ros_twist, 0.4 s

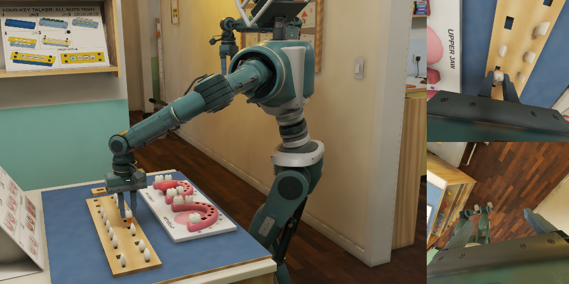R 335 -344 1165, 0 0 -100, 0 -100 0, 110. L 335 564 851, 1 -1 -100, 73 68 0, 21. Base. Camera -327 1579 1371, 35 -90 -26, -93 -36 -2

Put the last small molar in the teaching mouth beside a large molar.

right_twist: {linear: {x: 0.000, y: 0.000, z: 0.000}, angular: {x: 0.00, y: 0.00, z: 0.00}}
right_gripper: {position: 0.110}
left_twist: {linear: {x: -0.121, y: -0.040, z: 0.105}, angular: {x: 0.01, y: -0.01, z: -0.67}}
left_gripper: {position: 0.015}
cmd_vel: {linear: {x: 0.000, y: 0.000}, angular: {z: 0.000}}
